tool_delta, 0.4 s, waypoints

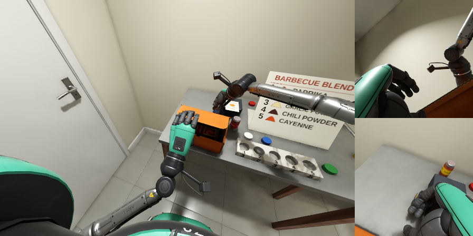R 200 401 511, -35 93 5, 38 9 92, 20, tips 15 29 124, 21 64 125, 4 65 125, -13 65 122, -27 68 109. L 58 313 302, 36 25 90, -9 97 -24, 32, tips 15 -23 124, 21 -70 125, 4 -70 125, -13 -72 121, -28 -73 109. Base. Head 14 41. Camera 532, -1 69 72, 100 1 0

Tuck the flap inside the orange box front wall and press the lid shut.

R501500500500500500501t500500500i500500500m500500500r500500500l500500500 L514501502501505501499t500500500l500500500 B500500500 E499500
